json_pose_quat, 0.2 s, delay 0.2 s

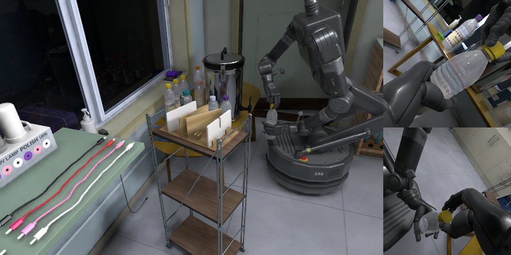R 265 70 550, 0 0 -100, -34 94 0, 22, tips 14 28 124, 23 65 125, 5 65 125, -10 43 56, -22 41 51. L 294 47 423, 75 -66 0, -66 -75 0, 29, tips 15 -18 126, 23 -74 127, 4 -51 118, -13 -56 119, -28 -91 108. Base. Camera 531 1556 1278, 13 -85 -51, -99 -12 -6
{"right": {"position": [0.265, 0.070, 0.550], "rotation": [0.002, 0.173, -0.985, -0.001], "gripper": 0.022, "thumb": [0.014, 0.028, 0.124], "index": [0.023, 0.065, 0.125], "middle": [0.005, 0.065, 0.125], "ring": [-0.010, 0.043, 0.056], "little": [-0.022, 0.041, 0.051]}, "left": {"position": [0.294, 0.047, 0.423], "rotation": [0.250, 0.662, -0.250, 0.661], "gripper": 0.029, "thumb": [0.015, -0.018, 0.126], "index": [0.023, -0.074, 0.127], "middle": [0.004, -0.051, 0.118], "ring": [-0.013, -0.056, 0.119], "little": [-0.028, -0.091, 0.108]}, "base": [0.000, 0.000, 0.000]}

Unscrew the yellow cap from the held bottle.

{"right": {"position": [0.265, 0.069, 0.550], "rotation": [0.002, 0.285, -0.958, -0.001], "gripper": 0.007, "thumb": [0.021, 0.060, 0.111], "index": [0.021, 0.046, 0.118], "middle": [0.005, 0.049, 0.118], "ring": [-0.010, 0.042, 0.056], "little": [-0.021, 0.041, 0.051]}, "left": {"position": [0.288, 0.041, 0.423], "rotation": [0.329, 0.627, -0.323, 0.628], "gripper": 0.014, "thumb": [0.017, -0.029, 0.125], "index": [0.023, -0.073, 0.127], "middle": [0.005, -0.044, 0.114], "ring": [-0.013, -0.053, 0.118]}}
